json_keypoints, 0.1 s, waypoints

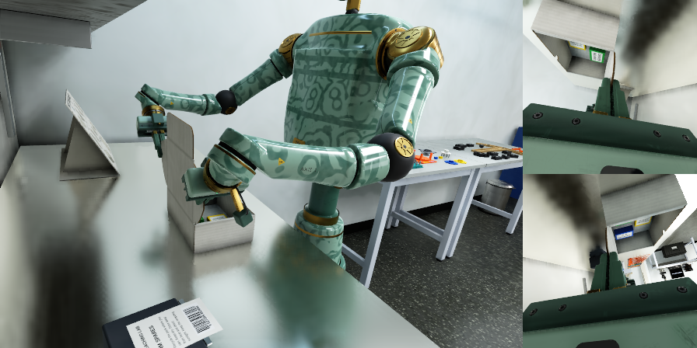R 514 -170 1078, -1 74 -67, -100 0 2, 2. L 510 174 1077, -1 -74 -67, 100 0 -2, 2. Base. Camera 721 748 1353, -49 -81 -33, -87 49 10
{"right": {"points": [515.7, -259.3, 1158.8, 525.1, -170.4, 1078.0, 503.1, -170.4, 1078.5]}, "left": {"points": [511.0, 263.5, 1157.4, 520.9, 174.3, 1077.0, 498.8, 174.2, 1077.4]}, "base": [0.0, 0.0, 0.000]}

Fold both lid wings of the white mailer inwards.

{"right": {"points": [484.6, -250.1, 1154.3, 510.8, -165.1, 1073.0, 491.2, -160.9, 1073.6]}, "left": {"points": [479.7, 254.4, 1154.4, 507.1, 169.9, 1073.1, 487.3, 165.5, 1073.6]}, "base": [0.2, -0.2, 0.000]}
